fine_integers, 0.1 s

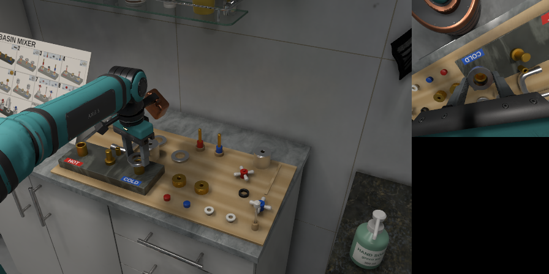R 528 -62 91, 0 -1 -100, 47 88 -1, 54. Base. Camera -285 -425 779, 80 17 -58, 20 -98 -1
52754,-6167,9111,7604,30477,-143,5415,0,0,0

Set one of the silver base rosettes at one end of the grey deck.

52684,-6200,7573,7599,30457,38,4417,-7,-22,0
